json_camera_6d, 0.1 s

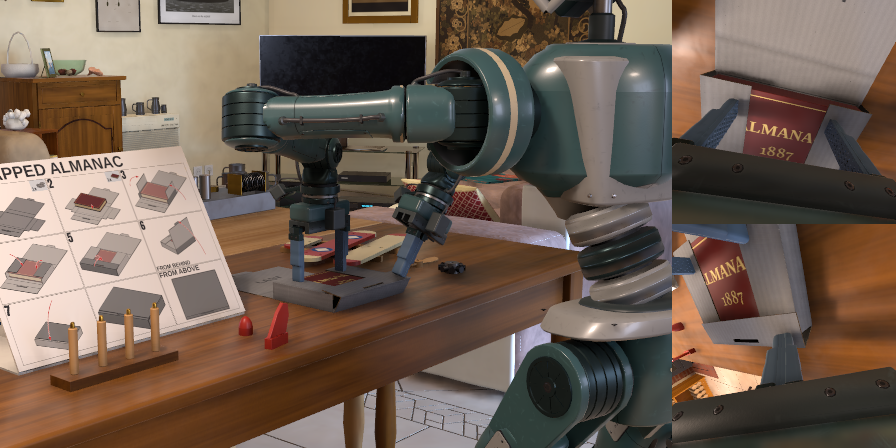R 114 79 1826, -42 90 -13, 57 37 74, 0. L -29 80 1840, -1 98 18, 65 -13 75, 103. Base. Camera 445, 0 -98 -18
{"right": {"position": [0.114, 0.079, 1.826], "rotation": [-0.711, -0.235, 0.662, 0.565, 0.368, 0.738], "gripper": 0.000}, "left": {"position": [-0.029, 0.080, 1.840], "rotation": [-0.762, -0.119, 0.636, 0.647, -0.131, 0.751], "gripper": 0.103}, "base": [0.000, 0.000, 0.000]}

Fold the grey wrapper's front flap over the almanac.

{"right": {"position": [0.122, 0.091, 1.817], "rotation": [-0.684, -0.298, 0.666, 0.581, 0.330, 0.744], "gripper": 0.001}, "left": {"position": [-0.027, 0.089, 1.841], "rotation": [-0.757, -0.109, 0.645, 0.654, -0.131, 0.745], "gripper": 0.103}, "base": [0.000, 0.000, 0.000]}
